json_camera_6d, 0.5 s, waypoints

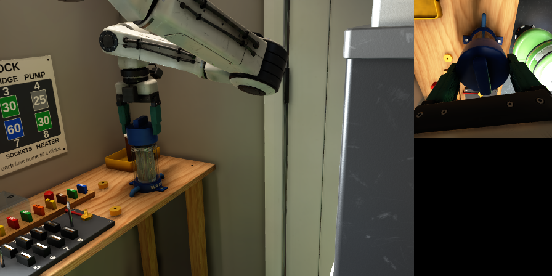R -169 -24 930, 6 95 29, 95 4 -32, 77. Base. Camera 405, -5 -95 -29
{"arm": {"position": [-0.169, -0.024, 0.930], "rotation": [0.314, -0.296, 0.902, 0.948, 0.042, -0.316], "gripper": 0.077}, "base": [0.000, 0.000, 0.000]}

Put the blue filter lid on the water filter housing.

{"arm": {"position": [-0.168, -0.018, 0.932], "rotation": [0.316, -0.297, 0.901, 0.947, 0.043, -0.318], "gripper": 0.067}, "base": [0.000, 0.000, 0.000]}
